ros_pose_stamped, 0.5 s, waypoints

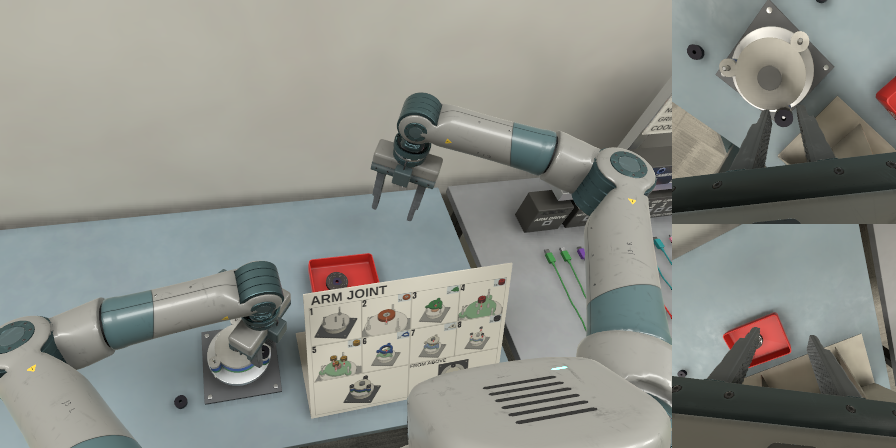R 646 -220 228, 0 0 -100, -59 -80 0, 68. L 446 114 111, 0 0 -100, 70 -72 0, 37. Base. Camera 59 170 1079, 54 -24 -80, -29 -95 9
right_pose: {position: {x: 0.6464, y: -0.2201, z: 0.2283}, orientation: {x: 0.950, y: -0.313, z: 0.000, w: 0.000}}
right_gripper: {position: 0.0685}
left_pose: {position: {x: 0.4459, y: 0.1138, z: 0.1107}, orientation: {x: 0.927, y: 0.376, z: -0.002, w: 0.000}}
left_gripper: {position: 0.0367}
base: {forward: 0.0000, left: 0.0000, turn_left: 0.000}

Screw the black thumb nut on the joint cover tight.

right_pose: {position: {x: 0.6464, y: -0.2199, z: 0.2283}, orientation: {x: 0.950, y: -0.313, z: 0.001, w: 0.001}}
left_pose: {position: {x: 0.4453, y: 0.1142, z: 0.1109}, orientation: {x: 0.832, y: 0.554, z: -0.001, w: 0.001}}
base: {forward: 0.0001, left: -0.0001, turn_left: 0.000}
